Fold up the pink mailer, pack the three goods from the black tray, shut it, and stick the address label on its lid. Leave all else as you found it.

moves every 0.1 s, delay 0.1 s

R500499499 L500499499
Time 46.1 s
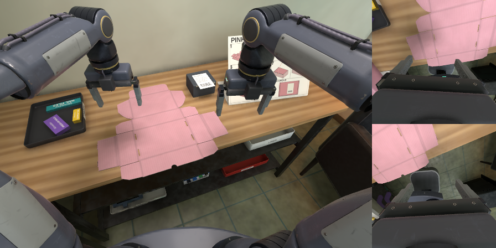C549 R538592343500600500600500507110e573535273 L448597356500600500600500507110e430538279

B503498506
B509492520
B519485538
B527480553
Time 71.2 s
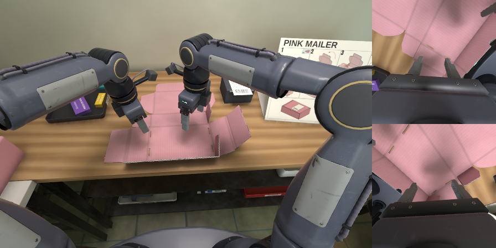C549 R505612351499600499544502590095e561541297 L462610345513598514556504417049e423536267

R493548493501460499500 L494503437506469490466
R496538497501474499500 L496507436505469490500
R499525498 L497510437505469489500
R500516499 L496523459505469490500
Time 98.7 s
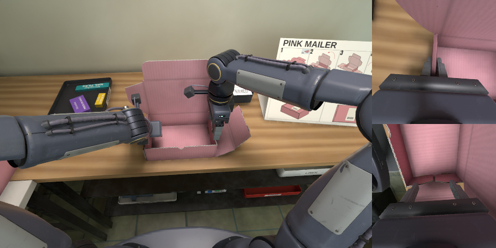C549 R523618350499600500492500600081e572541292 L466628353496582557600499508013e432534268

hold
hold
hold
hold
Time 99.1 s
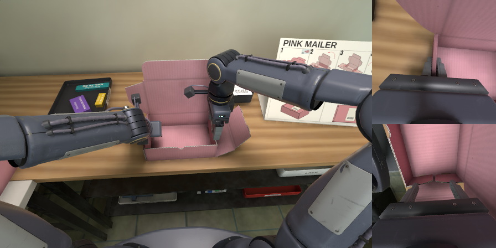C549 R523618350500600500492500600081e572541292 L466628353496582557600500508011e432534268

hold
hold
hold
hold
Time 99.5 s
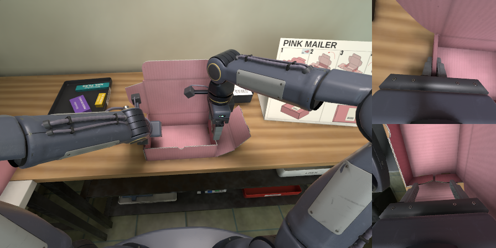C549 R523618350500600500492500600081e572541292 L466628353496582557600500508011e432534268

hold
hold
R500499499
R500487499500502499460 L497500501
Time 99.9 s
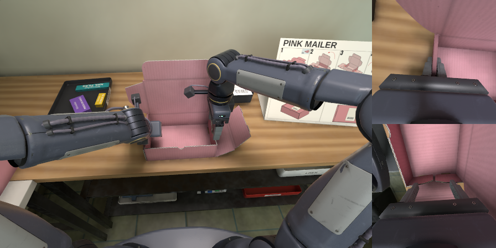C549 R523618350500600500492500600081e572541292 L466628353495582557600500508010e432534268

R505477499501513499460 L497503500
R510473499501525500460 L498507499
R513474499501530501500 L499509498
R513475500500532500460 L499513498
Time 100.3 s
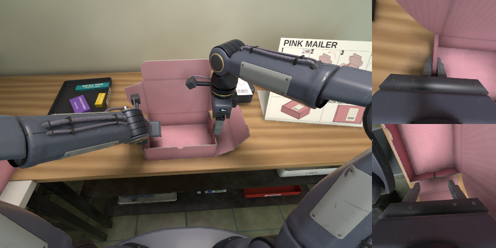C549 R525611350500600500510500600066e572539289 L465628354496582558600500508010e432534268

R513475500500532500468 L500513499499500500500
R512477500500530500500 L500513499
R508486500500519500500
R503495500
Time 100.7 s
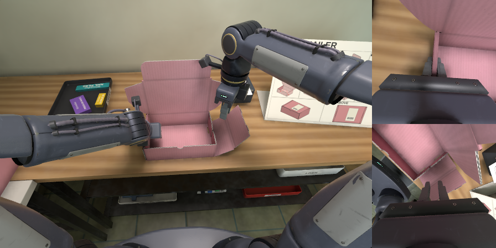C549 R531601351500600501552500585020e573538284 L465630354495582557600500508010e433534270

hold
R500499499500500500500
hold
hold
